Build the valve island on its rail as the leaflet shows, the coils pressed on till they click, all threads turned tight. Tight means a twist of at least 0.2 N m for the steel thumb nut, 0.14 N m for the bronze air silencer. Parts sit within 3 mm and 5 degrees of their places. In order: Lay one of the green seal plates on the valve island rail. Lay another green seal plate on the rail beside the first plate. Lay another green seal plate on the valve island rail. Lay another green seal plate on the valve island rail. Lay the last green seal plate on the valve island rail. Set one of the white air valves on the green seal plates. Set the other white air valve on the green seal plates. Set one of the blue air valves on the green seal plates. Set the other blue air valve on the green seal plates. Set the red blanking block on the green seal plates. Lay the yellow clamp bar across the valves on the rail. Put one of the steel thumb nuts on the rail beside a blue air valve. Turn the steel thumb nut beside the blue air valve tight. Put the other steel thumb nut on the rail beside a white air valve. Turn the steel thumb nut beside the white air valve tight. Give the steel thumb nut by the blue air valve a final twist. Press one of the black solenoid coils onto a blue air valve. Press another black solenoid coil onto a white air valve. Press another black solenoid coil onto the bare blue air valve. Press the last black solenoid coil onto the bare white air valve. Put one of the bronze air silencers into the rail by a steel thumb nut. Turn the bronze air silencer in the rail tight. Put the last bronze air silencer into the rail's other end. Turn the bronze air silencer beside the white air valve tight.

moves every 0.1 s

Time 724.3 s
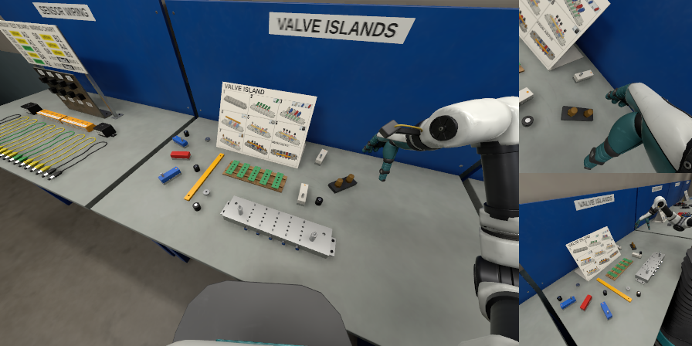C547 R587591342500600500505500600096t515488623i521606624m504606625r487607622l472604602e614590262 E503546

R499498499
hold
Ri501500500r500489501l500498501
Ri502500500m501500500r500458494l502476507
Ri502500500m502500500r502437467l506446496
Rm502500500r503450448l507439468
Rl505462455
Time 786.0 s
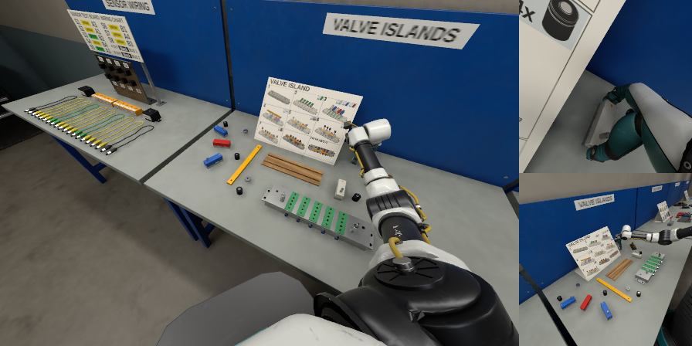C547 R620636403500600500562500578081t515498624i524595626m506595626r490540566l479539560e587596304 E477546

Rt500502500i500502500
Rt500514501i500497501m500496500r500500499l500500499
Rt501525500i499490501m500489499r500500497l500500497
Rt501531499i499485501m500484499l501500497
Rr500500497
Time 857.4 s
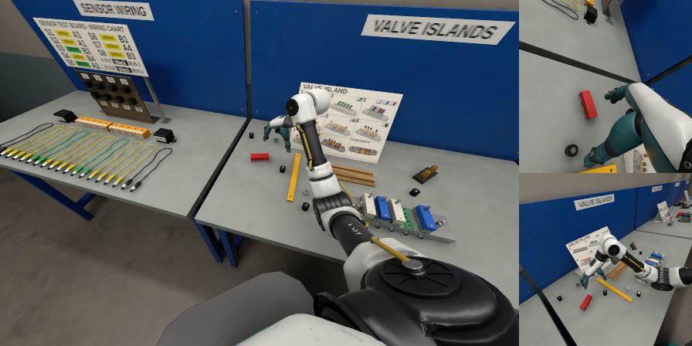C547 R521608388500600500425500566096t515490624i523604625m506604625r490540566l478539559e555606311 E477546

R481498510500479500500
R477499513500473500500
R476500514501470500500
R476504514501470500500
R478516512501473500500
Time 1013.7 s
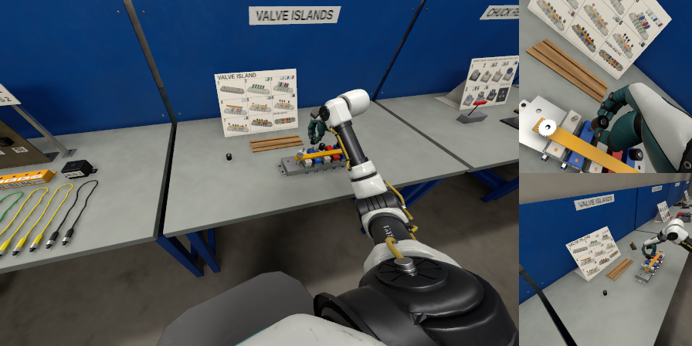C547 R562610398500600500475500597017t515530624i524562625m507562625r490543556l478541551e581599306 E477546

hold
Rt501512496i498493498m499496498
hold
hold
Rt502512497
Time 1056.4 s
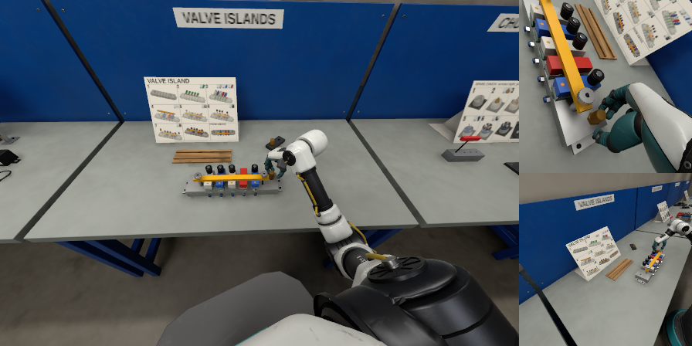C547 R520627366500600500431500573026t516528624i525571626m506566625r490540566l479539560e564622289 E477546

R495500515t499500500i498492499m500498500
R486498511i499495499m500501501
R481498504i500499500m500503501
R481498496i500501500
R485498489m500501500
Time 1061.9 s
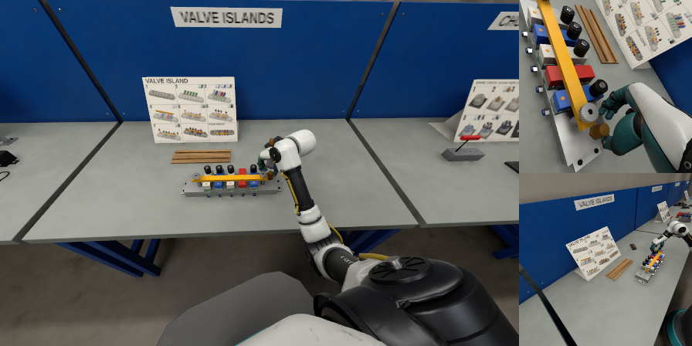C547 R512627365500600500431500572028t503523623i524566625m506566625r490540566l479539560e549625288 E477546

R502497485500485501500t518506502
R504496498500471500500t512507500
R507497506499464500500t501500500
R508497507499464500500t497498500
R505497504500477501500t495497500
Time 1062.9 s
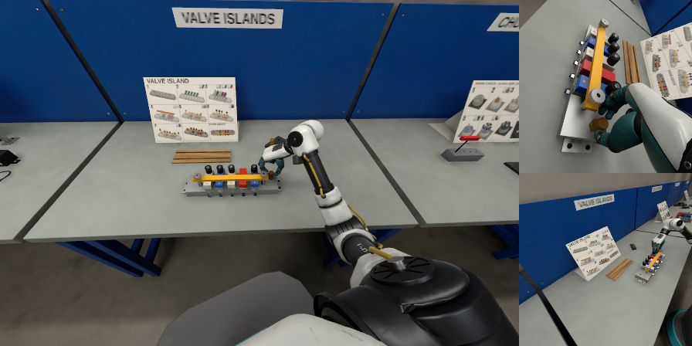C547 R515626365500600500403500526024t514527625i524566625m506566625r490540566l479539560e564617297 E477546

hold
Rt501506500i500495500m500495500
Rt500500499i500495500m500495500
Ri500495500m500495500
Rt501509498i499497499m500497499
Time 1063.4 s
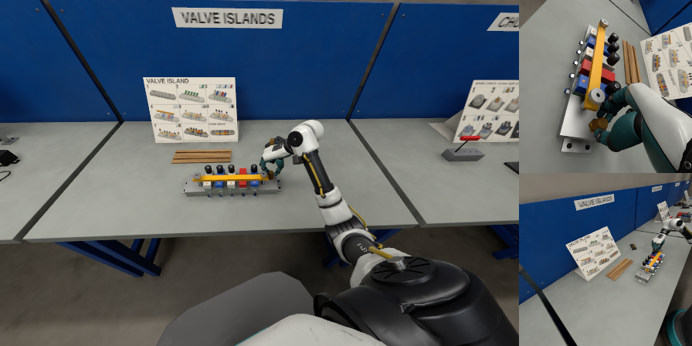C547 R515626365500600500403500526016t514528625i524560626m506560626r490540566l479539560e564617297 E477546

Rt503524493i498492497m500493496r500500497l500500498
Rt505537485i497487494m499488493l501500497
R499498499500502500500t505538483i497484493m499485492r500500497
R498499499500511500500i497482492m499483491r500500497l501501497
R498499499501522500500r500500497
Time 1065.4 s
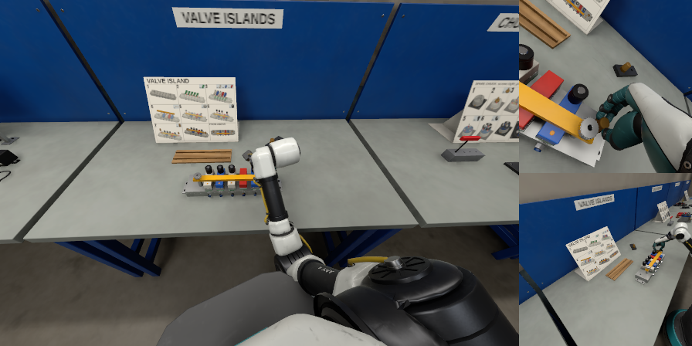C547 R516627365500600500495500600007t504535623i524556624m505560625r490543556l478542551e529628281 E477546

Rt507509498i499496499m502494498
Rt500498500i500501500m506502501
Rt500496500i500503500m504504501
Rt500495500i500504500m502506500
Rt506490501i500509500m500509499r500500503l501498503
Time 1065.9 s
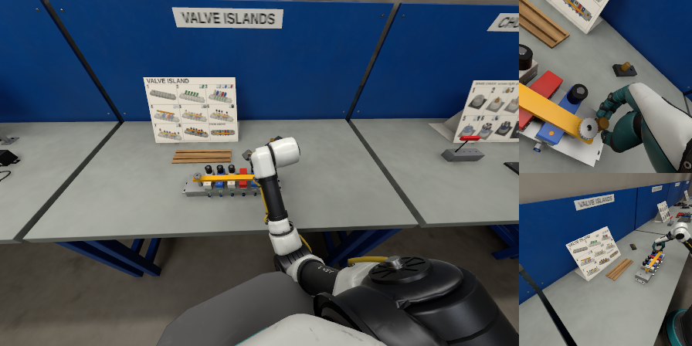C547 R516626365500600500496500600017t503530623i525560624m509565625r490543556l478542551e528628281 E477546

Rt509493501i500511500m498505499r500499504l500499503
Rt509496501i499507501m498501500r500498507l501498505
R499498499501497500500t506500501i499502501m498498501r500499504l500499503
R500498499500482500500r500500504
R500498499500465500500i499499500m499499500r500500502l500500502
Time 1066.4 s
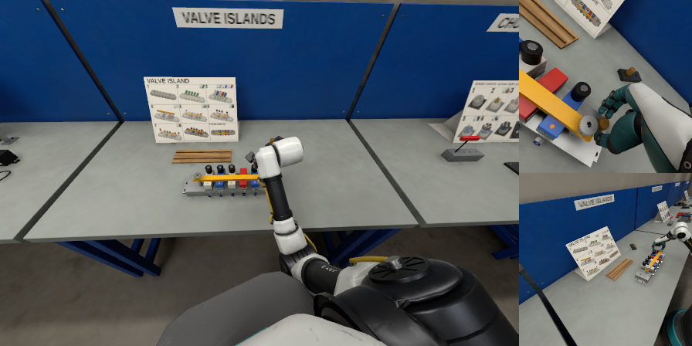C547 R516626366500600500485500599028t514525624i524568625m507568626r490541563l478540556e532628282 E477546

R501498499500455500500t501501500r500500502
R501498499500453501500r500500502
R500497498500453501500l501500502
R499497498500454501500r500499501
R499497499500468501500
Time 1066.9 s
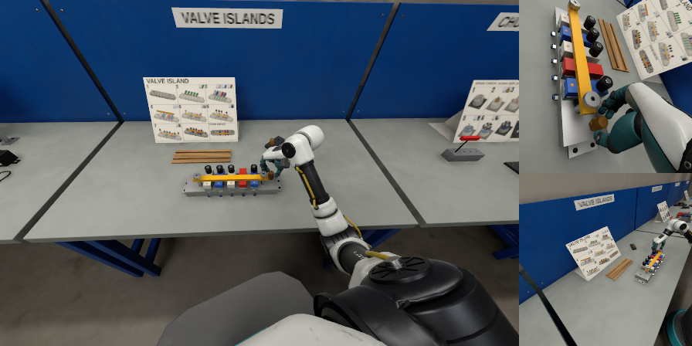C547 R516626366501600500414500550027t515526624i524568625m506567625r490540566l479539559e561621292 E477546

R499497499500486501500
hold
hold
Rt500504500i500497500m500496500
Rt500505500i500495500m500495500
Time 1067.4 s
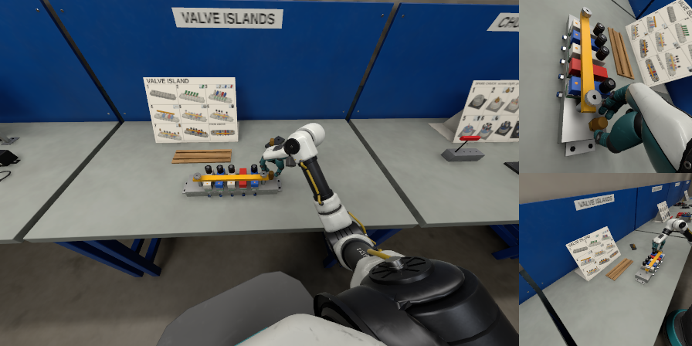C547 R516626365500600500411500545023t515528624i524566625m506565625r490540566l479539559e564619294 E477546

Rt500505500i500495500m500495500
Rt500504500i500495500m500495500
Rt500499500i500495500m500495500
Rt500499500i500497500m500497500
Rt501512496i499495498m500495497r500500499l500500499
Rt503527490i498489496m499489494r500500497l500500497
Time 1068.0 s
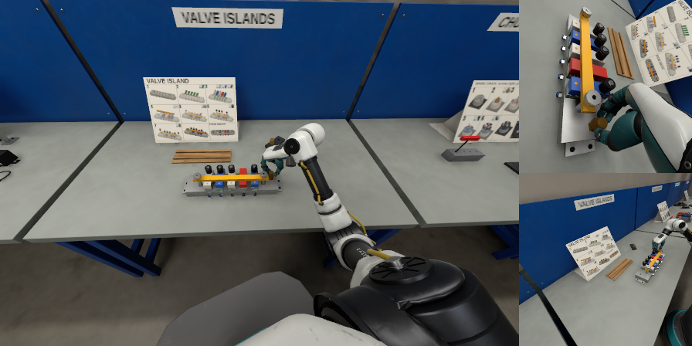C547 R516626365500600500411500545014t515531624i524561625m507560625r490540565l479540559e564619294 E477546

R500499498500501500500t505538482i497483493m499484491
R499498499500510500500t505536483i497483493r500500497l501501497
R499498499500521500500m499483491r500500497l501501498
R499498498500527500500i497483493l501501498
R499498499500529499500r500500497l500500498
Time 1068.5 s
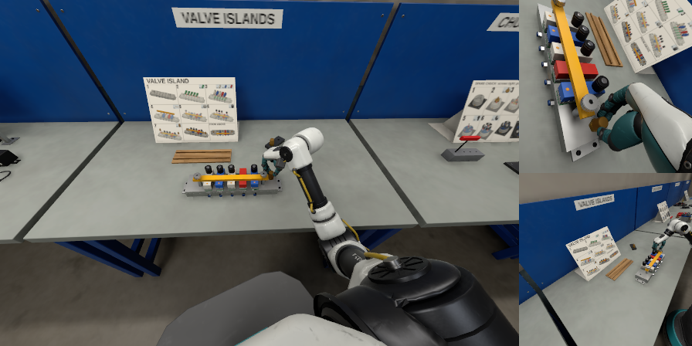C547 R516626365499600500428500570012t511533623i524559625m508561625r490540561l479541555e560623290 E477546

R499498500500529499500
R500498500500529499500t512535483m497481490r500501497l500500498
R501498500500529499500
R501498500500529499500t517535483i497487494m496480489r500501498l500501498
R501498500500529499500
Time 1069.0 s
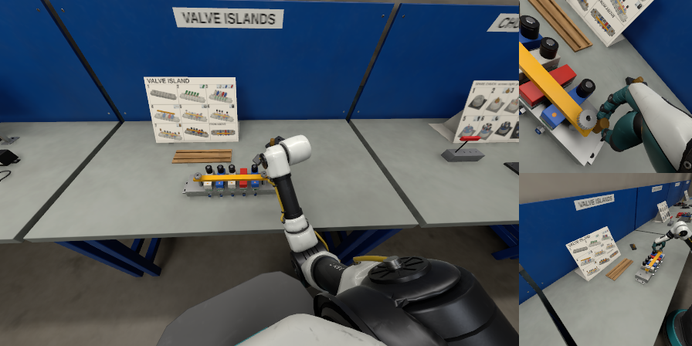C547 R516626365499600500473500596009t503535622i524556624m511561625r490541557l478541552e540628284 E477546

R502497499500529499500t521535484i497489495m494478489r500501499
R502497499500520499500t524534483
R502497499501509499500
Rt526534483i497488495m500481490r500502499
R501497499500501499500
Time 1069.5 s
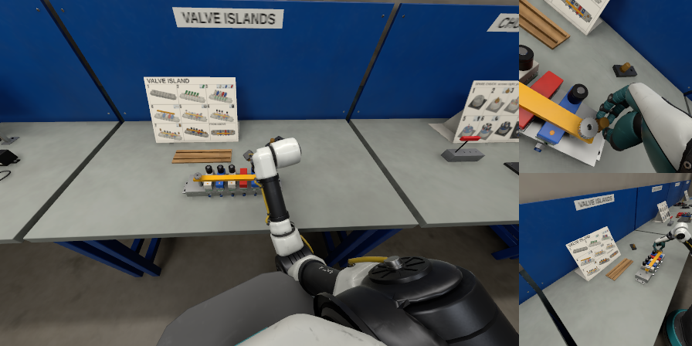C547 R516626365499600500495500600006t504537622i525557624m502558624r490543556l478541551e530628281 E477546

Rt523529487i497488495m502485493
Rt510512497i498494498m502495498r500499500
Rt499499500i499500500m501502501
Rt499496500i499502500m500504500
Rt500495500i500504500m499505500
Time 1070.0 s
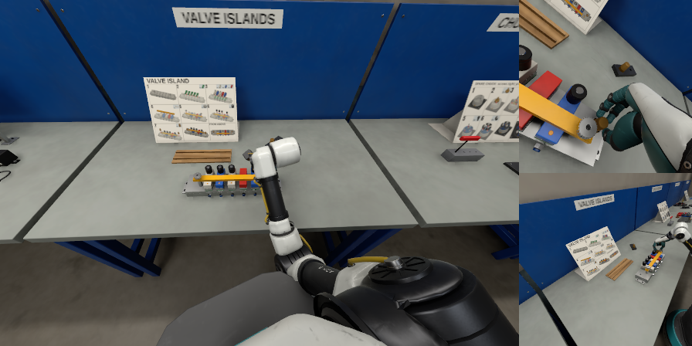C547 R516626365499600500496500600011t503534622i525560625m503561625r490542556l478541551e529628281 E477546

Rt505486501i501512500m500514500r500499502l500500502
Rt509486502i501515500m502510501r500498506l500499503
Rt509491502i498509501r500499505l501497504
Rm503501500l501498505
Rt503500501m502501500r500500502l500500503
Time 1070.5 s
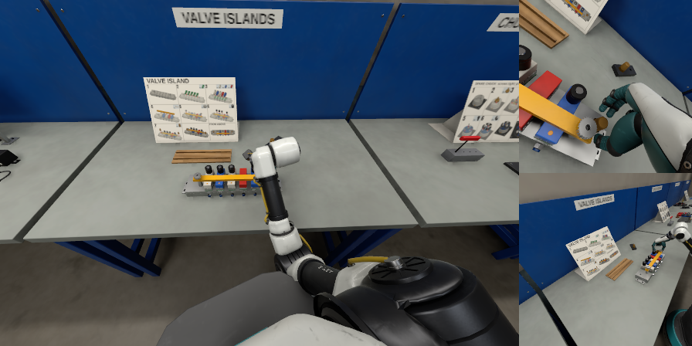C547 R516626365500600500496500600036t513521624i524573626m506572625r490541562l479539557e529628281 E477546

R500498499t502501500r500500502l500501503
R500487499l500500502
R500473500r500500502
R500463512t501500500r500500502
R500461528
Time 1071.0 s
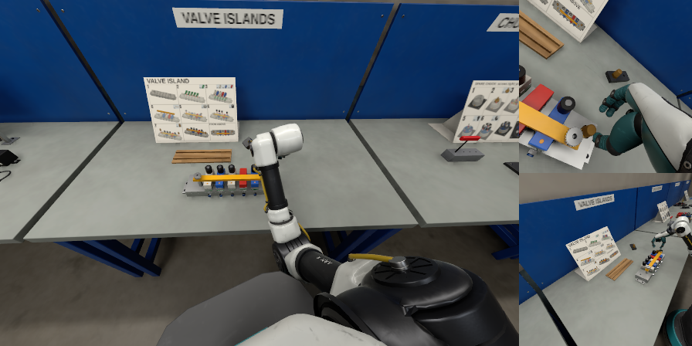C547 R516615370500600500496500600036t515522624i524572626m506572625r490540565l478539559e527624288 E477546

R502471544r500500502
R503485555
R503495561500499500500
R503498562
R503499560
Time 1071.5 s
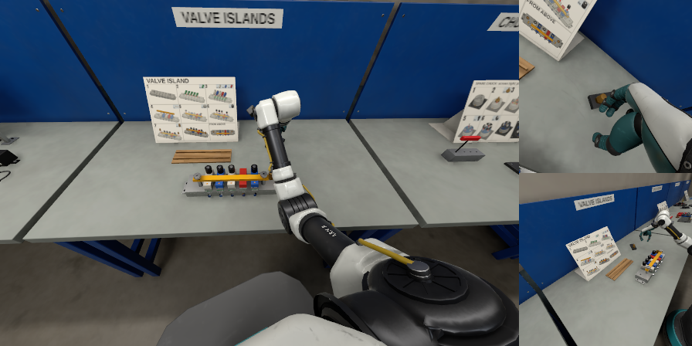C547 R518610400500600498495502600036t515522624i524572626m506572625r491540566l478539559e531608310 E477546

R503499557
R502506551
R502517543
R501525533502499500500
R500527517
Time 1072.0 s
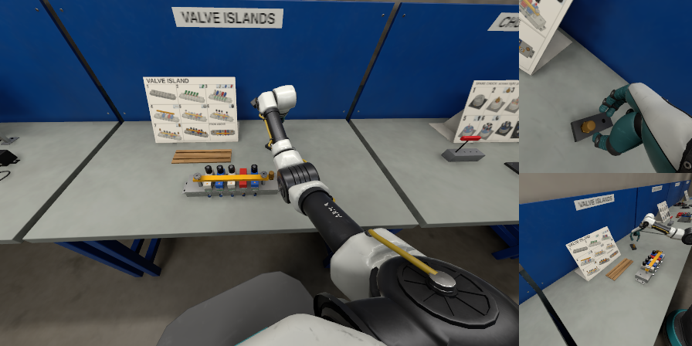C547 R519617423500600498494502600036t515522624i524572626m506572625r491540566l478539559e529590322 E477546

R499523504
R499513499
hold
R499499498
hold
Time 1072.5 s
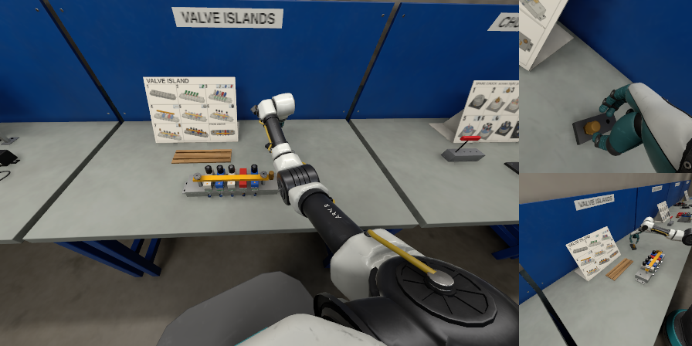C547 R519623424500600500494500600036t515522624i524572626m506572625r491540566l478539559e529591322 E477546

hold
R500506498
R501514498
R501517498
R500513499
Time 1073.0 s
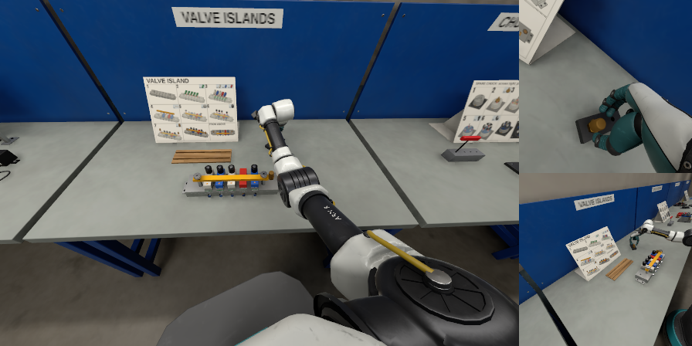C547 R520629424500600500494500600036t515522624i524572626m506572625r491540566l478539559e529592321 E477546

R499507499
hold
R500498498
hold
Rt500506500i500493500m500494500
Rt500512500i500487500m500488500
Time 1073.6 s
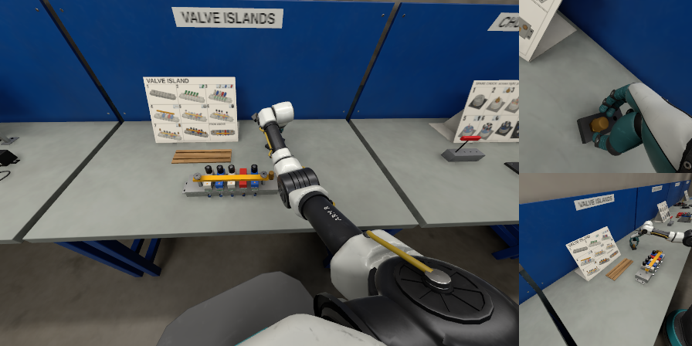C547 R520630424500600500494500600035t515522624i524572626m506572625r491540566l478539559e529593321 E477546

Ri500487500m500488500
Rt500504500i500493500m500494500
Ri500498499m500499499
Rt501508497i499495498m500497498r500500498
Rt502517494i498492497m500493496r500500497l501500497
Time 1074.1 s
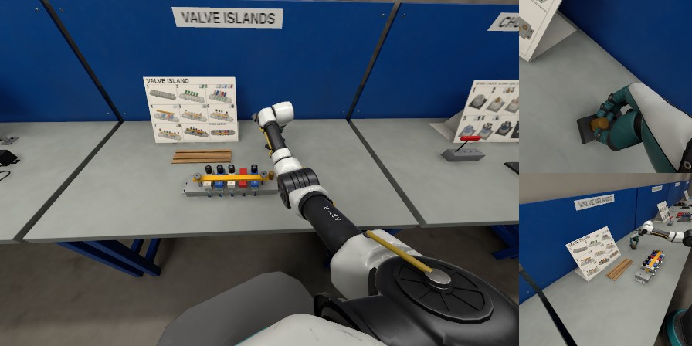C547 R520630424500600500494500600016t515530624i524560626m506562625r491540566l478539559e529593321 E477546

Rt502521492i498490496m499491496
Rt502519493r500500497
R499495498i498489496m499490496r499500497l501501498
R499490498i498488496l500501498
R499479499r500500497l500500498
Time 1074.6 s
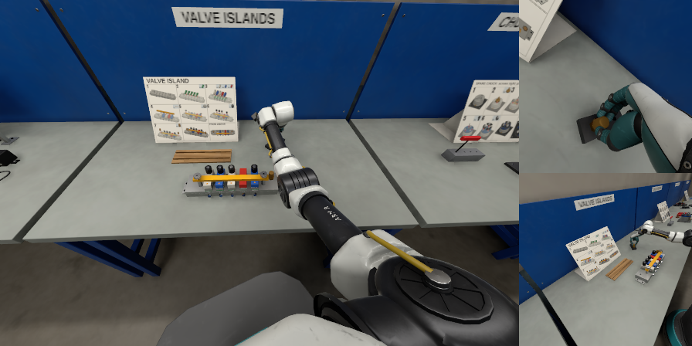C547 R520629424500600500494500600013t515532623i524560625m506561625r490540561l479540555e529593321 E477546

R500467499l500500498
R500453499t502519493i498489496r500501497l500501498
R500447498
R500453498
R499465498r500501498l500501498
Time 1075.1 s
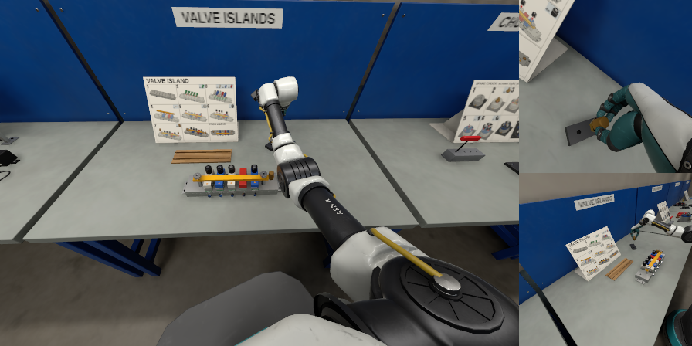C547 R520607424500600500494500600013t515532623i524560625m506560625r490541558l478541552e529585324 E477546

R499480498
hold
Rr499501499
hold
hold
B500505499
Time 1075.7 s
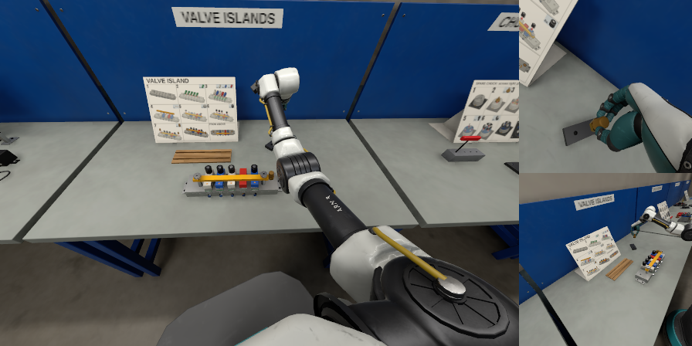C547 R520603424500600500494500600013t515532623i524560625m506560625r490542556l478542551e528583325 E477546

B500514497
B500523494
B500533492
B501541490
R498497498 B501548488
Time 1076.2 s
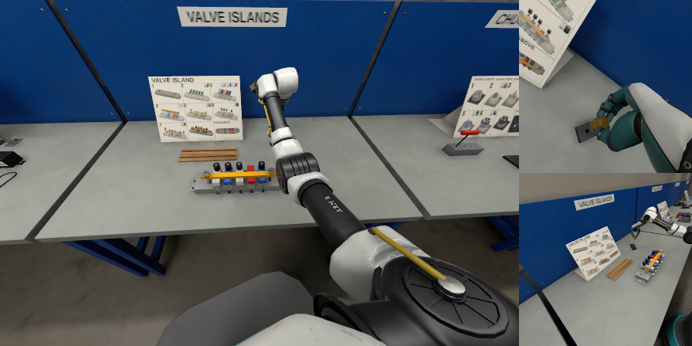C547 R519603423500600500494500600013t515532623i524560625m506560625r489542556l478542551e527583325 E477546

B501555486
B501561485
B501563485
B501567484
B501567484
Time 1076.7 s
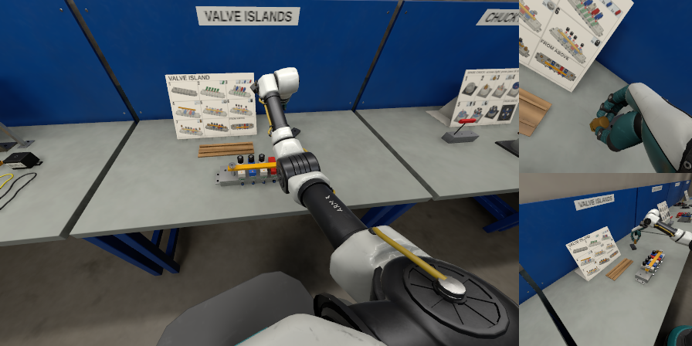C547 R519603424500600500494500600013t515532623i524560625m506560625r489542556l478542551e528583325 E477546

B501568483
B501565484
B501562485
B501558486
B501551487
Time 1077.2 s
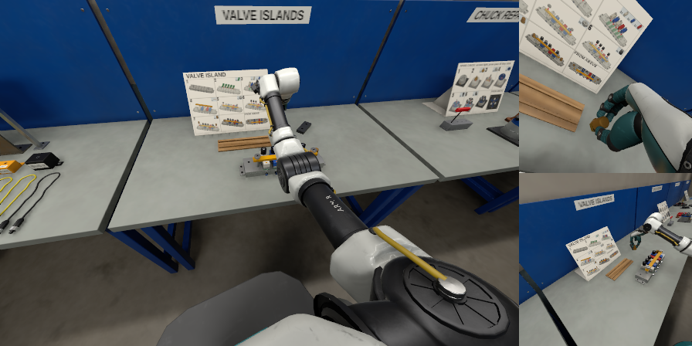C547 R520603424500600500494500600013t515532623i524560625m506560625r489542556l478542551e529583326 E477546

B500544489
B500537491
B500528493
B500519496
B500509498
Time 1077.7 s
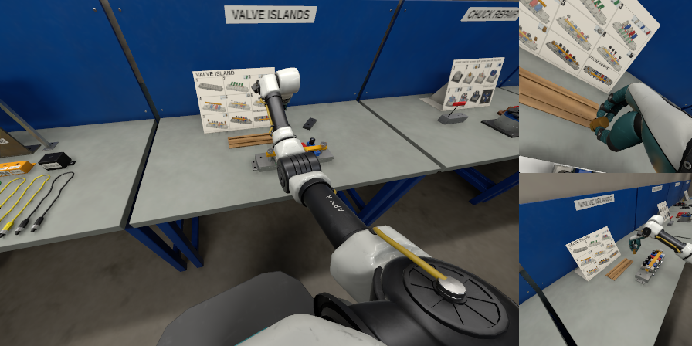C547 R521603424500600500494500600013t515532623i524560625m506560625r489542556l478542551e530583326 E477546

hold
hold
hold
hold
hold
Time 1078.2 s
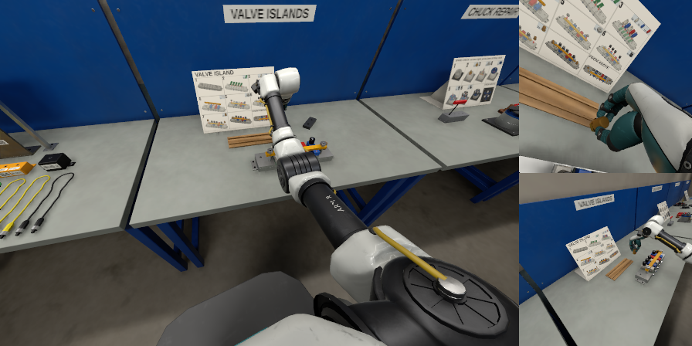C547 R520603424500600500494500600013t515532623i524560625m506560625r489542556l478542551e528583325 E477546

Rt501519494i497488496m500491497r500501500
hold
hold
hold
hold
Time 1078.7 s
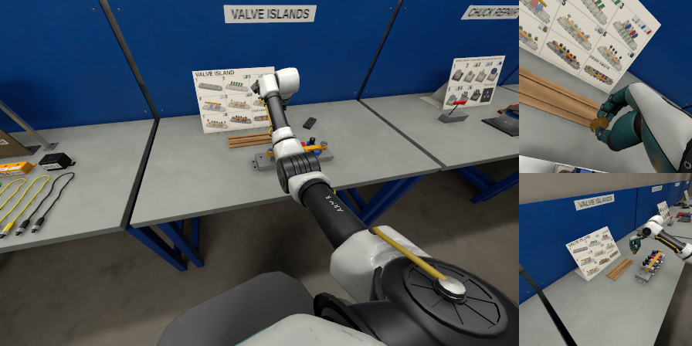C547 R520603424500600500494500600013t514532624i523559625m506560625r490543556l478542551e528583325 E477546

R494498487500497500500
R488498475500495500500
R482498463500492500500
R477498454500490500500
R475506450500489500500
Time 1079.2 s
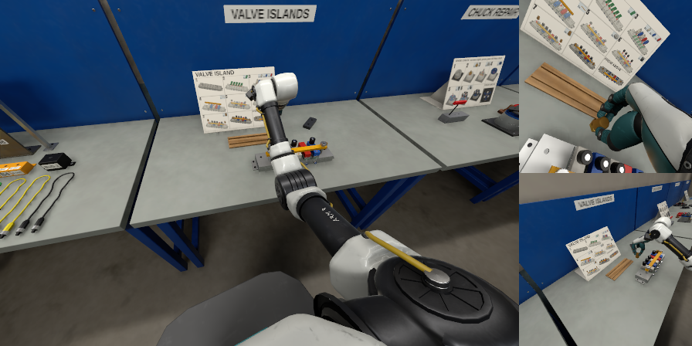C547 R513603410500600500483500599013t514532624i523559625m506560625r490543556l478542551e527596318 E477546

R477515453500489500500
R484529467499492500500
R491539482499496500500
R497537492
R499526497
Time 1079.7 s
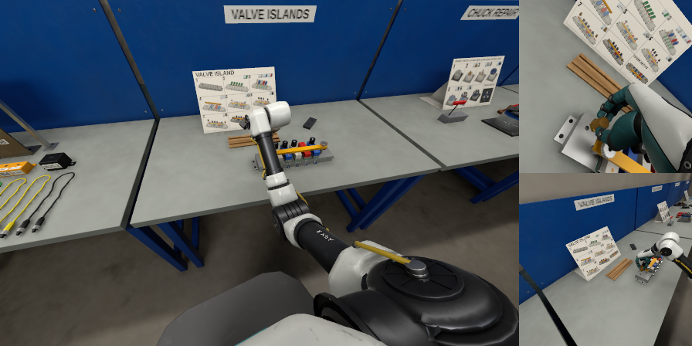C547 R506619396500600500472500596013t514532624i523559625m506560625r490543556l478542551e527611306 E477546

R499513498t503519494i498489496m500492496
hold
R499498499
hold
hold
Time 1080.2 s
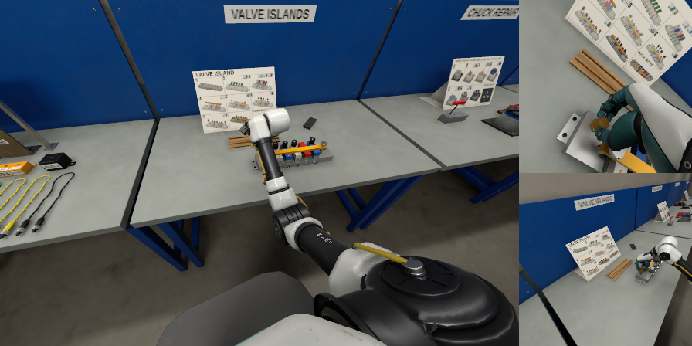C547 R506623396500600500472500596013t514532624i523559625m506560625r490543556l478542551e527612304 E477546

R499500499
R499502499
R499505499
R499505499
R499503499
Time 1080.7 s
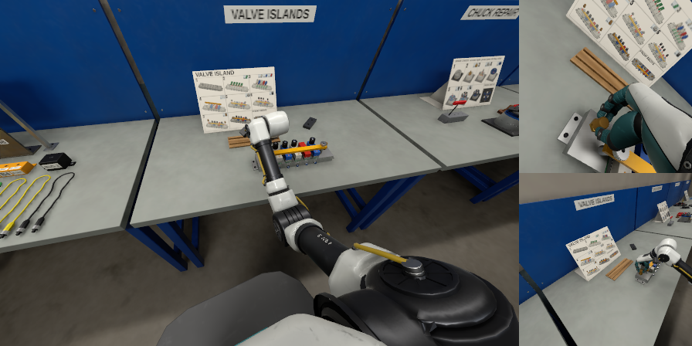C547 R506625396500600500472500596013t514532624i523559625m506560625r490543556l478542551e527613304 E477546

hold
hold
R499499499500518500500
R499499499500536500500
R499499499500543499500
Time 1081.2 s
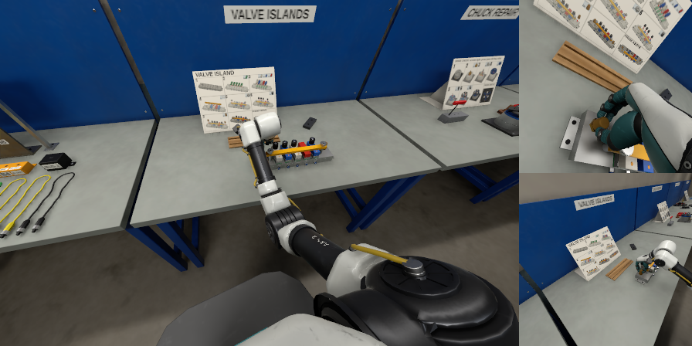C547 R506625396499600500505500600013t514532624i523559625m506561625r490543556l478542551e522613302 E477546

R499499499500545499500
R499499499500545499500
R499499499501544499500
R499499499501544500500
R499498499500542500500
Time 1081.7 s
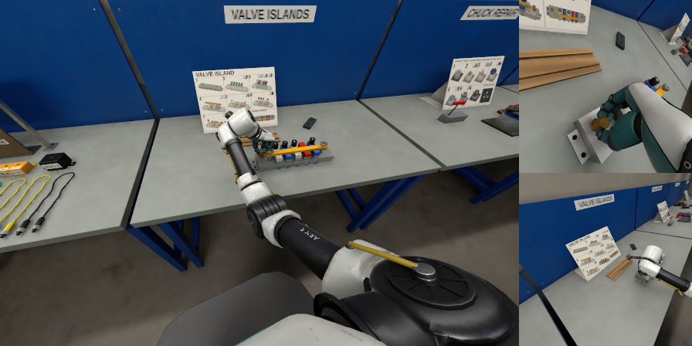C547 R506625396500600500576500565013t513532624i523559625m506561625r490543556l478542551e510604306 E477546

R500496499500527499500
R499495499
R499494499500502500500t505519493
hold
hold
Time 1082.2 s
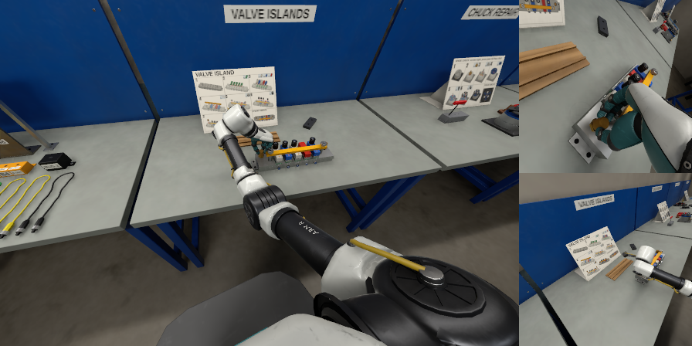C547 R506625396500600500586500552013t514532624i523559625m506561625r490543556l478542551e507598309 E477546

R499496499t502510497i499494498m500495498
R499498499t499500500i500499500m500499500
Rt500498500i500502500m500502500
Rt500496500i500504500m500504500
Rt500496500i500504500m500504500
R500499498500497500500t500498500
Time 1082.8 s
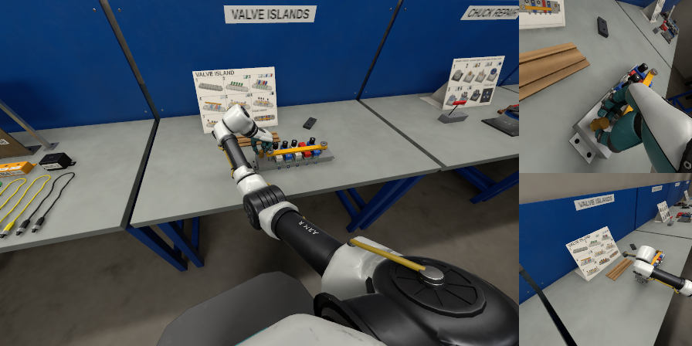C547 R506625396500600500586500552021t513528624i524563626m506565626r490543556l478542551e508598309 E477546

R501500498500484500500i500503500m500501500r500499502l500499501
R501500498500471500500t501500500r500497503l500498504
R501500498500464500500r500498506l501497504
R499499499500465500500r500500505l501499505
R492499502500477500500r500500503
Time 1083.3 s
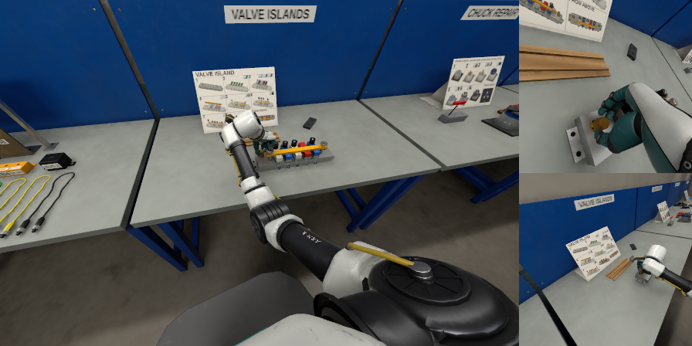C547 R506626396500600500556500583024t514527624i524566626m506566626r490541561l478539555e513608303 E477546

R486498504t501500501r500500502l500500503
R487498496r500500502
R493499486t501500500r500500502l500500502
R502499483r500500502l501500502
R510499485
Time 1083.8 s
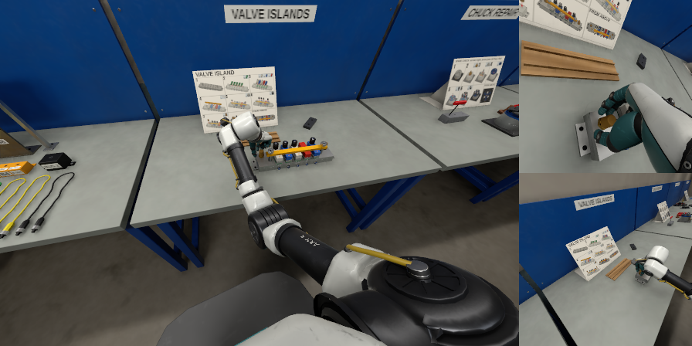C547 R502625394500600501545500589028t515527625i524566626m507574627r490541564l478539559e511609300 E477546

R516500490m499489497r500499501
R518501497m499485496
R517501505i498495499m499486496
R512500512i498493498m500496499
R503498517m500502501
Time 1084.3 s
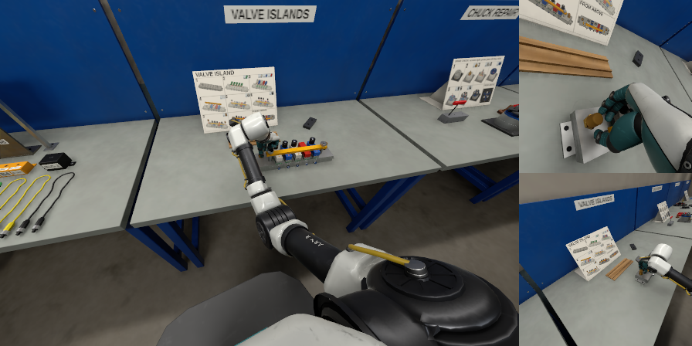C547 R510626396500600500545500589022t515527624i523566625m506562624r490540566l479539560e516610303 E477546

R495498517i500499500m500504501
R487499512i500501501m500504501
R482499507t506508500
R480499499t512511500
R483499492t513515499
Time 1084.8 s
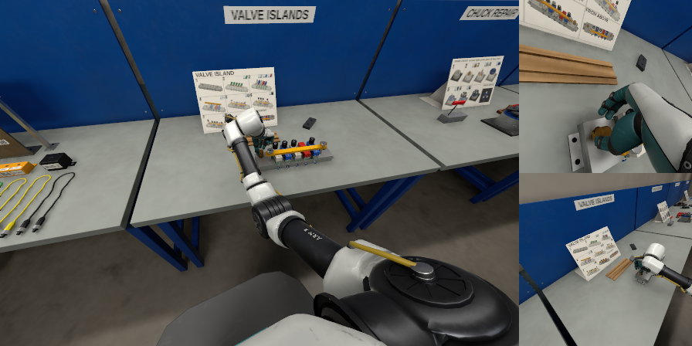C547 R504626401500600500545500589028t513523625i523566626m506567625r490540566l479539560e512605306 E477546

R490499484t505508499
R497498480t499500500
R505497481t497497500
R511498484m499496499
R517500491t499498500m498489497
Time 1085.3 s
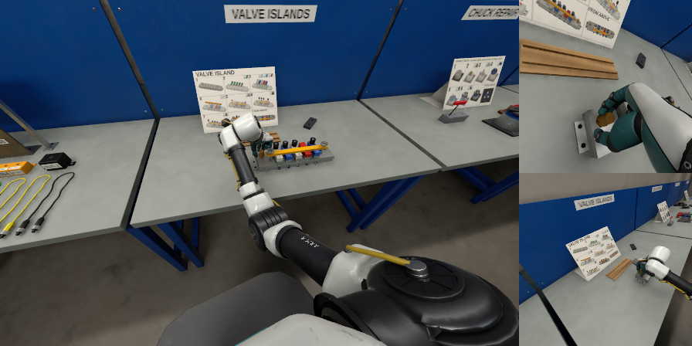C547 R504625393500600501545499589029t515528624i524567626m508578628r490540566l479539560e512610299 E477546

R518500497i500499499m498485496
R517500505i498495498m499487496
R512500512i498493498m500497499
R502499517m501502501
R494498517i500500501m501504501
